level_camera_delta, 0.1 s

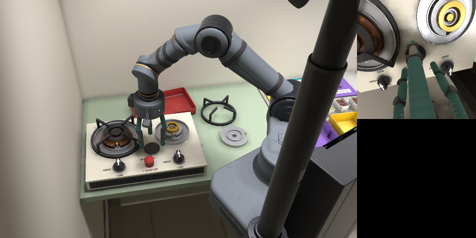R -88 874 858, 0 100 0, 76 0 65, 69. Base. Camera 987, 1 67 74, 100 -1 0

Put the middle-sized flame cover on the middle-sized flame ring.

R500512499 B500500500
